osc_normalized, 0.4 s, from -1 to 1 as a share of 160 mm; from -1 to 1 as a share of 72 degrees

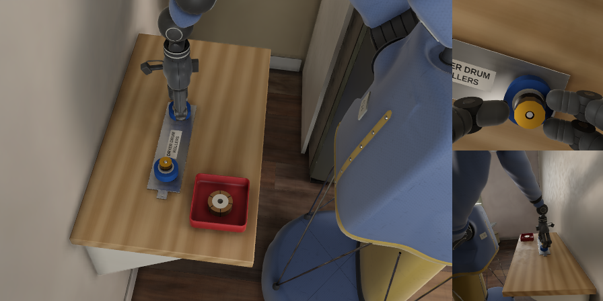R 607 -63 52, 0 0 -100, 26 -97 0, 33, tips 0 -29 158, 15 27 160, -15 27 160. Base. Camera 436 722 968, 3 -59 -81, -99 -13 6

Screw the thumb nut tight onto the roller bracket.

[-0.006, -0.005, 0.001, 0.000, 0.000, 0.575, 0.56, 0.000, 0.000, 0.000, 0.000, 0.000, 0.000, 0.000, 0.000, 0.000, 0.000, 0.000, 0.000]
